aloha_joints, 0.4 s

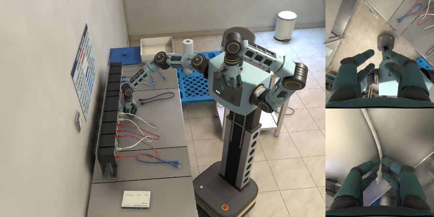R joints 53 75 -87 61 99 -57 -17, 388 -595 886, 1 0 -100, 100 -1 1, 3, tips 19 -6 132, 19 13 132, -19 12 131, -19 -13 131. L joints 168 30 -119 83 -27 115 -40, 316 158 1500, 0 0 -100, 0 -100 0, 22, tips 19 19 131, 19 -19 131, -19 -19 131, -19 19 132. Torso joints 837. Base. Camera 1177 791 2325, -46 -59 -67, -76 65 -6
[2.937, 0.516, -2.085, 1.443, -0.474, 2.011, -0.702, 0.19, 0.019, 0.019, 0.131, 0.019, -0.019, 0.131, -0.019, -0.019, 0.131, -0.019, 0.019, 0.132, 0.927, 1.312, -1.521, 1.062, 1.729, -0.987, -0.293, 0.03, 0.019, -0.006, 0.132, 0.019, 0.013, 0.132, -0.019, 0.012, 0.131, -0.019, -0.013, 0.131, 0.837, 0.000, 0.000, 0.000]

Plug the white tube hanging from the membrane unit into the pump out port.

[2.935, 0.511, -2.084, 1.438, -0.473, 2.012, -0.702, 0.20, 0.019, 0.019, 0.132, 0.019, -0.019, 0.131, -0.019, -0.019, 0.131, -0.019, 0.019, 0.132, 0.932, 1.333, -1.524, 1.102, 1.709, -0.992, -0.268, 0.00, 0.019, 0.010, 0.124, 0.019, -0.013, 0.120, -0.019, -0.008, 0.121, -0.019, 0.007, 0.122, 0.837, 0.000, 0.000, 0.000]
